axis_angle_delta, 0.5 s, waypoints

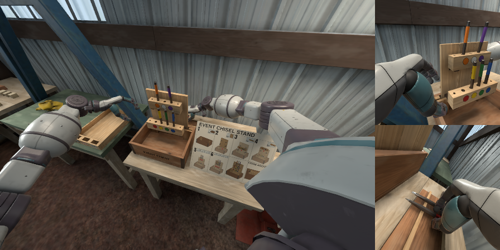R 800 -458 34, 20 16 -97, 75 61 26, 18, tips 21 39 153, 30 77 155, 6 77 154. L 810 -77 259, -30 -56 -77, -53 77 -36, 69, tips 21 -13 153, 30 -102 154, 6 -103 154. Base. Head -32 44. Camera 122 -44 734, 61 -38 -69, -53 -85 0

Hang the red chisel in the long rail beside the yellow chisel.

right position: 0.0 0.0 -0.1; gripper: 0.0; thumb: 0.0 0.6 0.0; index: 0.0 -0.9 0.0; middle: 0.0 -0.6 0.1
left position: 0.0 0.0 0.0; gripper: 6.9; thumb: 0.0 0.0 0.0; index: 0.0 0.0 0.0; middle: 0.0 -0.1 0.0
base: 0.0 0.0 0.0
